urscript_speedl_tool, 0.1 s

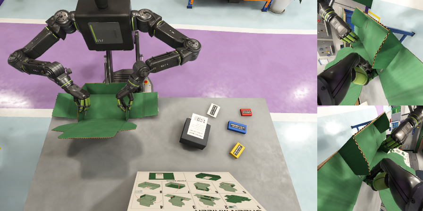R -379 811 403, -9 78 -61, 100 10 -3, 0, tips 13 38 124, 19 51 125, 5 51 125, -12 50 121, -29 49 109. L -150 807 407, 12 79 -60, 99 -10 6, 0, tips 13 -38 124, 22 -51 126, 5 -51 124, -12 -50 121, -28 -48 108. Base. Camera 1657, 1 89 46, 100 -2 0

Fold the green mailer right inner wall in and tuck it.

speedl(in_tool([0.052, 0.008, 0.015, -0.05, 0.47, -0.24]), a=5) # right
rq_move(255) # right
set_thumb([0.000, 0.000, 0.000]) # right
set_index([0.000, 0.000, 0.000]) # right
set_middle([0.000, 0.000, 0.000]) # right
set_ring([0.000, 0.000, 0.000]) # right
set_little([0.000, 0.000, 0.000]) # right
speedl(in_tool([0.051, -0.004, 0.020, 0.02, 0.49, 0.19]), a=5) # left
rq_move(255) # left
set_thumb([0.000, 0.000, 0.000]) # left
set_index([-0.008, 0.034, -0.015]) # left
set_middle([0.000, 0.000, 0.000]) # left
set_ring([0.000, 0.000, 0.000]) # left
set_little([0.010, -0.004, 0.002]) # left
set_base([0.000, 0.000, 0.00])
